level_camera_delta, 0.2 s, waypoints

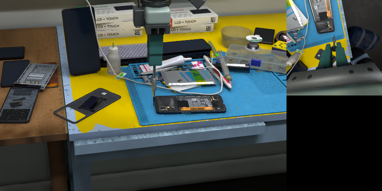R 31 438 943, 1 100 0, 10 0 -99, 15. Camera 584, 1 49 87, 100 -1 0

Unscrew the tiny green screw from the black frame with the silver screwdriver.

R501503499500500500493
